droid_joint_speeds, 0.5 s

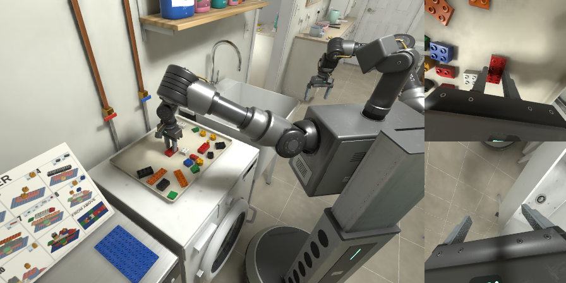R joints 120 16 -117 86 -75 30 156, 576 -173 142, 0 0 -100, 0 100 0, 110. L joints -16 119 -17 100 -51 21 65, 354 646 37, 0 0 -100, 68 73 0, 31. Torso joints 647. Base. Camera -460 599 733, 76 -14 -63, -15 -99 3

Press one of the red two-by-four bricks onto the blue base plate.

[0.00, 0.01, 0.00, 0.01, 0.00, 0.00, 0.00, 0.00, 0.08, 0.05, -0.02, 0.01, -0.04, 0.06, 0.00, 1.00, 0.000, 0.000, 0.000, 0.000]
